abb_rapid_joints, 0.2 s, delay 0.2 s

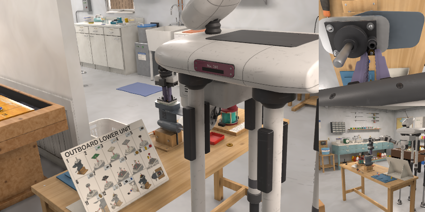R joints 75 110 -92 91 -70 88 89, 716 -261 279, 0 0 -100, -97 -26 0, 13. Torso joints 662. Base. Camera -610 892 858, 73 -60 -33, -65 -75 -7
MoveAbsJ [75.4,110.3,-92.4,90.6,-69.5,87.7,89.3], vmax, fine, tool0;
g_MoveTo 13.5;
Set_torso [661.8];
Set_base [0.0,0.0,0.0];

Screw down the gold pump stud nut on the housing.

MoveAbsJ [76.0,108.5,-90.4,91.3,-71.6,89.2,66.9], vmax, fine, tool0;
g_MoveTo 13.6;
Set_base [-0.1,-0.2,0.0];
